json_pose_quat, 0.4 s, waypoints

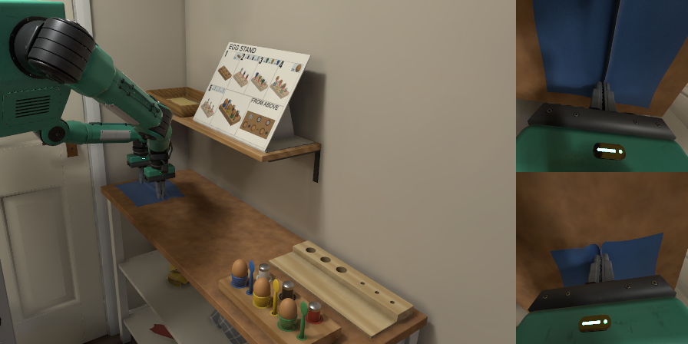R 616 81 13, 0 1 -100, -95 32 0, 2. L 674 255 13, -1 1 -100, -95 30 1, 2. Base. Camera -479 -1172 741, 76 54 -35, 59 -81 3
{"right": {"position": [0.616, 0.081, 0.013], "rotation": [0.005, -0.582, 0.813, 0.003], "gripper": 0.002}, "left": {"position": [0.674, 0.255, 0.013], "rotation": [0.000, 0.591, -0.807, -0.004], "gripper": 0.002}, "base": [0.000, 0.000, 0.000]}

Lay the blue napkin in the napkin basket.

{"right": {"position": [0.612, 0.082, 0.032], "rotation": [0.007, -0.586, 0.810, -0.003]}, "left": {"position": [0.668, 0.256, 0.032], "rotation": [-0.009, 0.594, -0.804, 0.007]}}
